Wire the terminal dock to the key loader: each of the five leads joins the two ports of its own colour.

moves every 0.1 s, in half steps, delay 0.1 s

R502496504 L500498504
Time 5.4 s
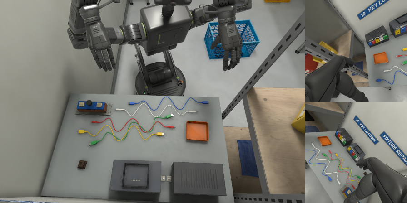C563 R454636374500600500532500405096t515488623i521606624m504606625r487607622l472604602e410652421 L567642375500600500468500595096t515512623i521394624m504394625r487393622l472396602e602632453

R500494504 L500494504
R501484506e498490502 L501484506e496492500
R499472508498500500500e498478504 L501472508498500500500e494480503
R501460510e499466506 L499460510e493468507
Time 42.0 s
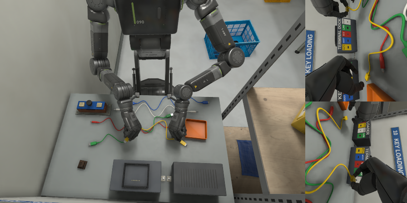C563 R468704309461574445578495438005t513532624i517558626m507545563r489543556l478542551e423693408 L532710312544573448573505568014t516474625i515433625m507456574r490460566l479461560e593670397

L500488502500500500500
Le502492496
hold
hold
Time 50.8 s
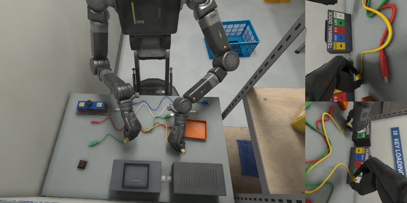C563 R468704309461574445578495438005t514532624i516558626m507545563r489543556l478542551e423693408 L531721300543573447575504566004t514467624i516440625m507456571r490460563l479461557e586670392

L500470500t501494499i501505499m500500497l500500498
L500466502m500500497r500500497l500500498
L498464502m500500497r500499498l500499498
L498470502
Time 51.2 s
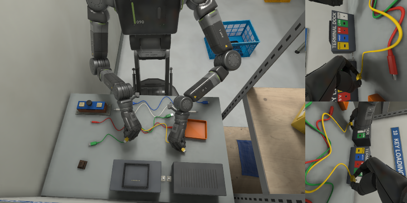C563 R468704310461574445578495438005t514532624i516558626m507545563r489543556l478542551e423693409 L531716300543573447575504566004t514467625i516439626m507456567r490460560l479460554e588668392

hold
L500492502
hold
hold
R516496498500490500500 L506482501500510500500
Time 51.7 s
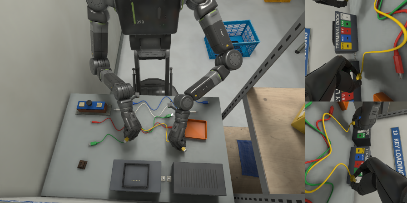C563 R468704309461574445578495438005t514532624i516558626m507545563r489543556l478542551e423693409 L531714300543573447575504566004t514467625i516439626m507456566r490459560l479459554e588667391

R530494497500482500500 L512470503500520500500t501491497i501510496
R528494497 L514472503500518500500t501487496i502514495m500500499r500499498l500500499
Lm500499498l500500498
R502496502500498498500 Lt501486496r500499498
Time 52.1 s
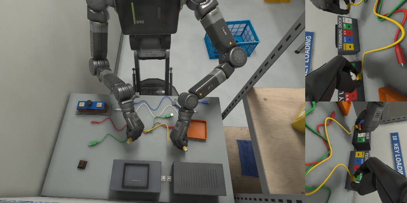C563 R472704309465574442583496444005t514532624i516558626m507545563r489543556l478542551e423692407 L533710300538573443581504559004t514467625i516440625m507456566r490458559l478459553e593663392

Lm500499498r500499498l500499498
Lm500500498
hold
hold
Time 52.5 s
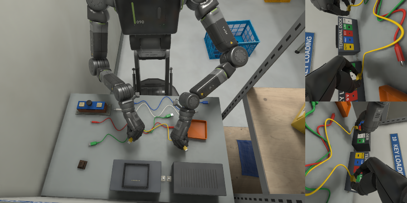C563 R472703309466574442583495445005t514532624i516558626m507545563r489543556l478542551e423692407 L533710300538573443581504559004t513467625i516440625m507455563r490457557l478458551e593663392

Le491526511
Le482548524
L498498502e473562531
Le467560532
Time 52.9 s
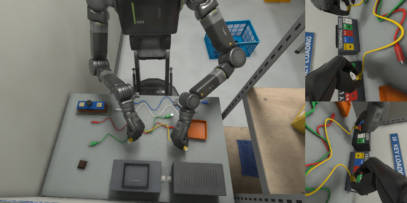C563 R472703309466574442583495445005t514532624i516558626m507545563r489543556l478542551e423692407 L533710300538573444581504559004t513467625i516440625m507455563r490457556l478458551e590670395

Le461560532
Le457558531
Le451556531
Le447554530
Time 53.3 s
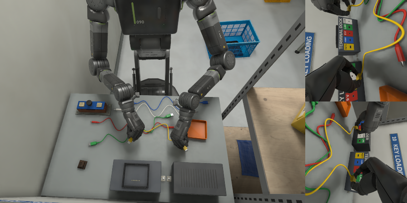C563 R472703309466574442583495445005t514532624i516558626m507545563r489543556l478542551e423692407 L533710300537574444581504559004t513467625i516440625m507455563r490457556l478458551e582681401

Le439550530
Le435546529
Le428542527
Le438532522
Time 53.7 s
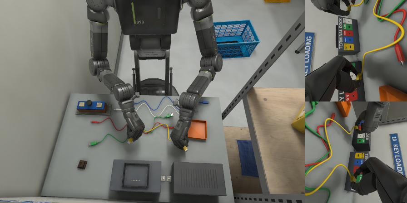C563 R472703309466574442583495445005t514532624i516558626m507545563r489543556l478542551e423692407 L533710300537573443581504559004t513467625i516440625m507455563r490457556l478458551e570690407

hold
hold
hold
hold
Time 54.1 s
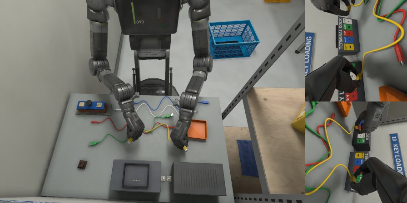C563 R472703309466574442583495445005t514532624i516558626m507545563r489543556l478542551e423692407 L533710300538573443581504559004t513467625i516440625m507455563r490457556l478458551e566692408

R518498498500492500500 L508490503500510500500t503486496r500499499
R536496494502482500500 L517484504500522500500
R553496490502474500500 L528476503500532500500
R563496487502470500500e500472458 L530476503500538500500
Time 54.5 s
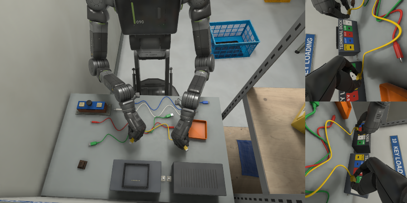C563 R476703308470574440587495451005t514532624i516558626m507545563r489543556l478542551e423690404 L534708300533573440586504552004t514467625i516440625m507455563r490457556l478458551e573690408

R569496487502466500500e493464450 L533476505500540502500t502483494i502515494
R567496485502466500500e499460450 L532480503500540502500t503481493i503518493
R564500481502466498500t503516495i502483493 L534486499500540502500t503478492i503521492e553462488
R562504474502466498500t504519494i503480492 L531494491500540500500t503476490i504523490
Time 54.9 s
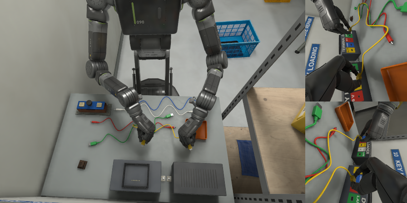C563 R490703304483575436595496470005t514532624i516558626m507545563r489543556l478542551e424683395 L540704300516573434596504528003t514466624i516440625m507455563r490457556l478458551e586682406

R552514458502466498500t504522492i504478490 L528506475502540500500t503478492i504522491
R539520446502470498500t504525491i505476489 L522512458502538500500t502487496i502514495
R520522444502478498500t504527489i505473487 L513518448500530502500t504489497i498513495
R505518453500486498500t505529489 L503520451498522502500
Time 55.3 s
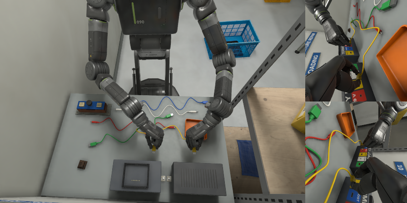C563 R500707295497576435599496491004t514532624i516558625m507545563r489543556l478542551e429675386 L545706294499574433600504503003t513466624i516440625m507455563r490457556l478458551e586676398

R499510474 L497512470498512500500t503487496
Rt504521493i504479491
Rt503513496i502487495r500501499l500500499
hold
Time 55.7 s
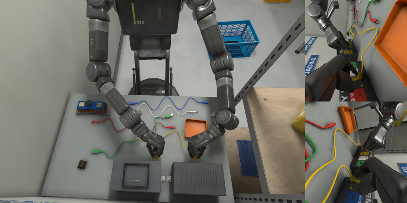C563 R500709290501576435600495495004t514532625i516558625m507545563r489543556l478542551e431673384 L545709289494573432600505496004t514467625i516440625m507455563r490457556l478458551e583674394

L498498502
hold
hold
R498498502 L496496500
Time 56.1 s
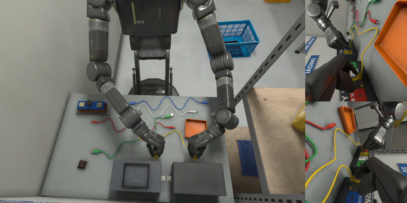C563 R500709290500576435600495495005t514531624i517558625m507545563r490543555l478542550e431673384 L545709289494573432600504496004t514467625i516440625m507455563r490457556l478458551e583674393

hold
hold
R498498502
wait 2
Lt500487496
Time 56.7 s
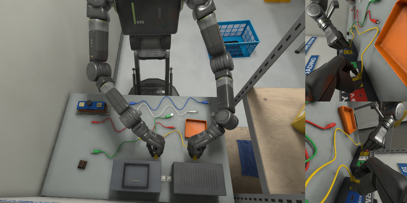C563 R500709290500576435600495495005t514531624i517558625m507545563r490543555l478542550e431673384 L544709288494573432600504496004t514467625i516440625m507455563r490457556l478458551e583674393

R498498498 L498498496504500498500
R497496492500502498500 L497498492506498497500
R497496490 L497498490
R497496492 L497498492
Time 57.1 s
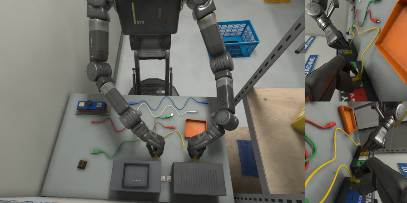C563 R500709289501576435600494494005t514531624i517558625m507545563r490543555l478542550e432673383 L544709287495575434600504497004t513467624i516440625m507455563r490457556l478458551e581672391

R498496496 L500498496
R498496498 L500494498
R500498500 L498496500
R502500500 L496498498
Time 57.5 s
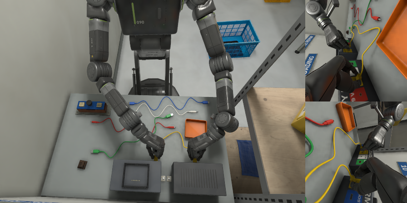C563 R500709288501576435600494494005t514531624i517558625m507545563r490543555l478542550e433672383 L544709286495575434600504497004t513467624i516440625m507455563r490457556l478458551e581672390

R500500498
R498498498 L498498498
R496498496t502516496i502486495l500500501 L500496496
Rt502519494i502483493
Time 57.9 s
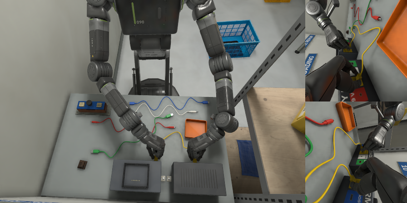C563 R500709288501576435600494494005t515531625i517558625m507545563r490543555l478542550e433672382 L544709286495575434600503497004t513467624i516440625m507455563r490457556l478458551e580672390

R498498496t502522493i503480492 Lt502484495i503516495
Rt503524491i504478490 Lt502481493i503518493
Rt503527490i505475489 Lt503478492i504521491
Rt503530488i504473487 Lt503476491i504523490
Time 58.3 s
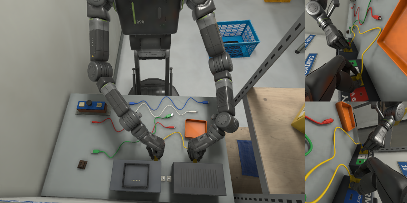C563 R500709287501576435600494494005t515532625i516557625m507545563r490543555l478542551e433672382 L544709286495575434600504497003t514466624i516440625m507455563r490457556l478458551e580671390

Lt503473489i504526488
Lt504472488i503527487
Rt504536483i506468482 L498498496t505465484i507532483
R496496498t504537482i506466480 L497500492t506464482i507534481
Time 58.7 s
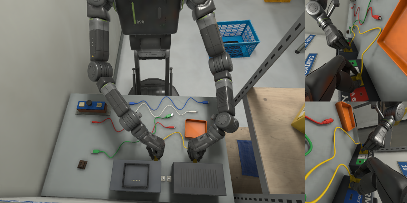C563 R500709287501576435600494494004t515532625i517557625m507545563r490543555l478542551e433672382 L544709285495575434600503497003t513466624i516441625m507455563r490457556l478458551e580671389

R495496494t504538482 L497498490
R497496492i507465480 L499498486t505464482
R497498488 L498498484
R496498484 L500498482
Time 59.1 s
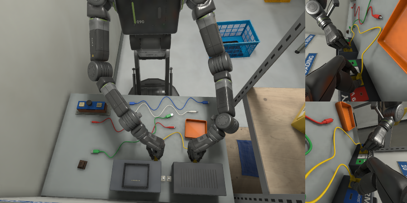C563 R500709287501576435600494494004t515532624i517557625m507545563r490543555l478542551e434671382 L544709285495576435600504497002t514466624i516441625m507455563r490457556l478458551e578670388

R494498483 L500498478
R494498481 L500500478
R494500477 L500500478
R491500475
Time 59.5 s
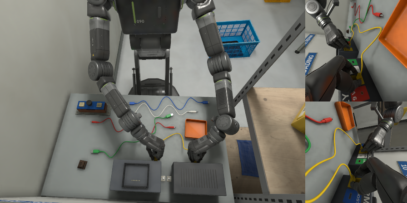C563 R500708286501576435600494494004t515532625i516557625m507545563r490543555l478542551e435670381 L544709283495576435600504497002t515466624i516441625m507455563r490457556l478458551e577669386

R491500475498502500500
R492500477
L499500488t505464482
L498500498
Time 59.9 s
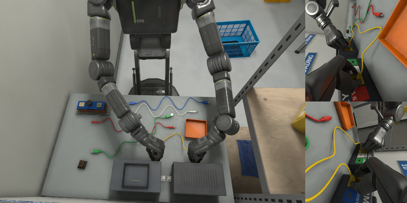C563 R500708286500576436600494494004t516532624i516557625m507545563r490543555l478542551e436669380 L544709283495576435600503496002t515466624i516441625m507455563r490457556l478458551e577669386

R495500486 L496500502
R498500498
R498498502
hold
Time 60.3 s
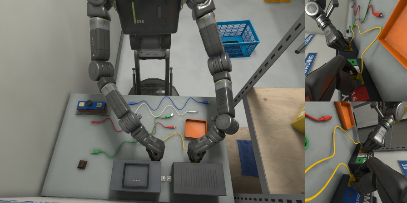C563 R500709286500576435600495494004t515532625i516557625m507545563r490543555l478542551e435670381 L544709284495575434600503497003t515466624i516441625m507455563r490457556l478458551e578670387

hold
R498498498t505536484i507467482 Lt505465483i507532483
R498498500t502518494i503483493 L496498500t502482494i503517494
R498500502t500499500i501500500 L496498502t500501500i500501500
R498500504i500501500 L496498504i500499500
Rt500499500i499502500 L499498506t500501500i499498500
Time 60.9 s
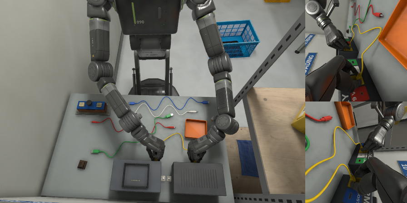C563 R500709286500576435600494494006t515530625i517558625m507545563r490543555l478542551e434671382 L544709284495575434600504497005t515468625i516440625m507455563r490457556l478458551e579670388

R499498506t500499500i499502500 Lt501501500i500498500
R499498506t501497500i500503500 L499498506t501502500i500497500
R499498506t501494500i500508500m500501503r500499502l500500501 Lt501507499i500494500m500500502r500500503l500501501
Rt500496500i499507500m500499507r500498506l501498505 Lt500505499m500501507r500502506l501502505
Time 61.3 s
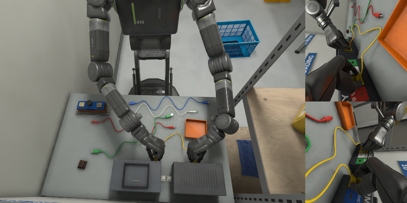C563 R500709286500576435600494494010t515528625i516561625m507545563r490543555l478542551e434671382 L544709284495575434600504497009t515470625i516437625m507455563r490457556l478458551e579671389

Rt500499500m500499504r500498504l501499504 Lt500503500i500497500m500501505r500504505l500502504
Rm500498506r500498506l501498506 Li500499500m499500506r500502505l501502506
Rm500501504r500500504 Lm499499504r499499503
Rl501499504 Lt500499500r500499503l501501504
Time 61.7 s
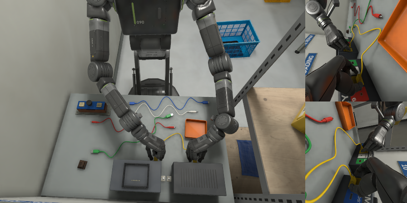C563 R500709287500576435600494494015t515525625i515568626m507544569r490541562l478539557e434671382 L544709284495575434600503497015t515474624i516433625m506456569r490460562l479461556e579671389

Rm500500502r500500502 L498496504m500500502r500500502
R498494504m499500502r500500502 Lm500500502
L500496504r500501501
Rm500500502r500499501 Lm500500502r500501501
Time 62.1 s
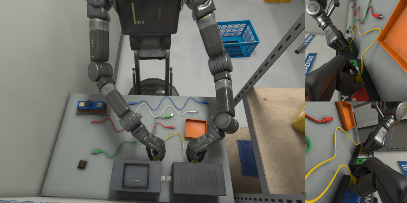C563 R500709287500576435600494494015t515526625i515568626m506544573r490541565l479539559e433671382 L544709285495575434600503497015t515474624i516432625m506456572r490459565l479461559e579671389

Rr500499501
Rm500499501
hold
R499488508 L497486512
R498470520 L499466526
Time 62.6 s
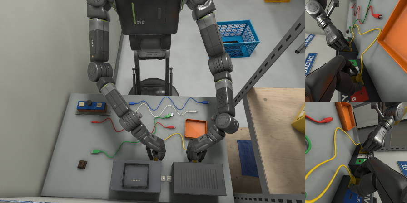C563 R500708287500576435600494494015t515526625i515568626m506543574r490540566l479539559e433672382 L544708285495575434600504497014t515474624i516432625m506456574r490460566l479461559e580671389

R499464526 L499460532
R498476518 L500472522
hold
hold
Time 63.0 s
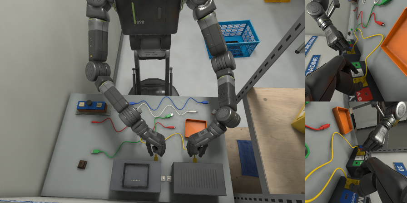C563 R500704290500576435600494494015t515526625i515568626m506543574r490540566l479539559e430672383 L544703289496575434600503497014t515474624i516432625m506456574r490460566l479461559e584672393

R498498500
hold
hold
hold
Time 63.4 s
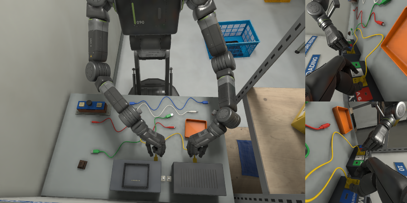C563 R500704290500576435600494494015t515526625i515568626m506543574r490540566l479539559e430672383 L544703289495575434600504497014t515474624i516432625m506456574r490460566l479461559e584672392

L498496502e478514498
Le462524498
Le450528499
Le451522497
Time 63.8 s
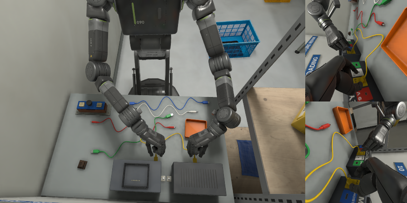C563 R500704290500576435600494494015t515526625i515568626m506543574r490540566l479539559e430672383 L544703289495575434600504497014t515474624i516432625m506456574r490460566l479461559e578676393

Le449520497
Le449518495
L498498502
hold
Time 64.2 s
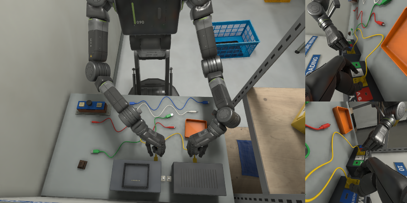C563 R500704290500576435600494494015t515526625i515568626m506543574r490540566l479539559e430672383 L544703289495575434600504497014t515474624i516432625m506456574r490460566l479461559e570679392

hold
R484488522502508500500 L492494523500488500500
R468480541502516500500 L485492546500476500500e491548553
R448472560504526498500 L477494569498466500500e485566574
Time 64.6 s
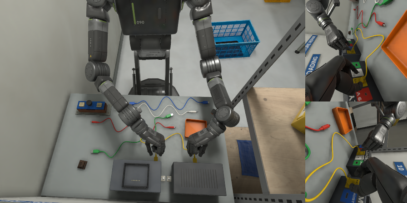C563 R498703293497577436599494489015t515526625i515568626m506543574r490540566l479539559e427674385 L544703292500576434600503504014t515474624i516432625m506456574r490460566l479461559e570683397

R440472560504530498500 L473492569498462500500
R430478547504534498500 L470500559500460500500e483548566
R429486531504534498500 L470504541500460500500e485532550
R425490518506536497500 L471510531500458500500e486524540
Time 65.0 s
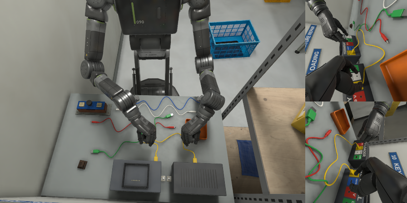C563 R485698303486578439595493469015t515526625i515568626m506543574r490540566l479539559e418681393 L539703304517575436596504529014t515474624i516432625m506456574r490460566l479461559e566693410

R425492516506536497500 L471512527500458500500e481522534
R423492516506538499500 L471512529500458500500e475520531
R423492518506536499500 L471510529500460500500e468518525
R425490516506536499500 L471510529500460500500e464516522
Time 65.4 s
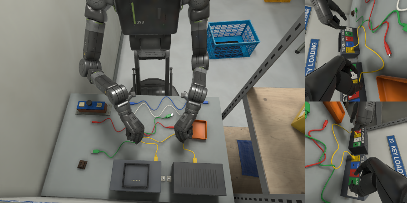C563 R470697306473581447584493446015t515526625i515568626m506543574r490540566l479539559e414684398 L535706309533575443584504554014t515474624i516432625m506456574r490460566l479461559e562697416

R425490516506536497500 L473510527500458500500e462514518
R425490514506538497500 L473512527500458500500e457510516
R425492516504536498500 L473510527498458500500e459508512
R425492516504536500500 L473510527500458500500e461504508
